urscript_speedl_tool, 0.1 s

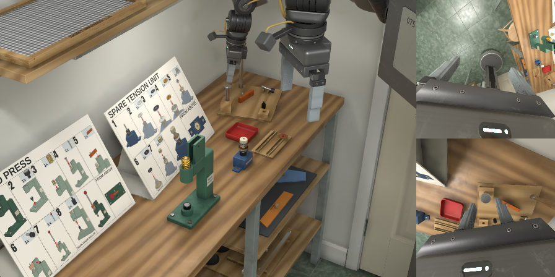R 77 1039 2028, -14 99 0, -1 0 100, 43. L 168 572 1023, 0 100 0, -29 0 96, 110. Camera 1189, 0 54 84, 100 0 0

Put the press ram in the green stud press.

speedl(in_tool([0.000, 0.001, 0.062, 0.00, 0.00, 0.00]), a=5) # right
rq_move(153) # right
speedl(in_tool([0.000, 0.000, 0.000, 0.00, 0.00, 0.00]), a=5) # left
rq_move(0) # left
